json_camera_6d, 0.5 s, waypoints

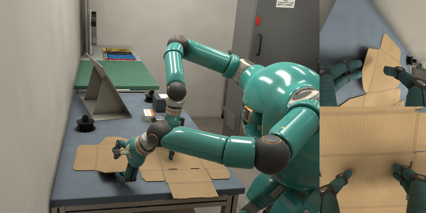R 33 165 1267, -12 94 31, -16 -33 93, 95, tips 0 -57 145, 12 54 147, -12 55 147. L -140 196 1063, -59 50 63, -28 -86 42, 42, tips 0 30 129, 12 -29 131, -12 -29 129. Base. Camera 566, 5 -95 -31
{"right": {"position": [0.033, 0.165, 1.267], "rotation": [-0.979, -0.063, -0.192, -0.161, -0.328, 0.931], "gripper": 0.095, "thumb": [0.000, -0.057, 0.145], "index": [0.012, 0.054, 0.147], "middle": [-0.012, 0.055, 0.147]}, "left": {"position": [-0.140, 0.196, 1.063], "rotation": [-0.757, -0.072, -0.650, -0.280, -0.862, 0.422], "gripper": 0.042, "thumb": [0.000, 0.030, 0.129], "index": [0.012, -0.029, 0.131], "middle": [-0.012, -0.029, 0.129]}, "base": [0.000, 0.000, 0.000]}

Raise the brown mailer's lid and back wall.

{"right": {"position": [0.033, 0.176, 1.272], "rotation": [-0.978, -0.060, -0.199, -0.170, -0.323, 0.931], "gripper": 0.078, "thumb": [0.000, -0.054, 0.146], "index": [0.012, 0.054, 0.147], "middle": [-0.012, 0.042, 0.148]}, "left": {"position": [-0.139, 0.194, 1.093], "rotation": [-0.979, 0.001, -0.203, -0.098, -0.877, 0.471], "gripper": 0.039, "thumb": [0.000, 0.030, 0.129], "index": [0.012, -0.029, 0.131], "middle": [-0.012, -0.023, 0.130]}, "base": [0.000, 0.000, 0.000]}
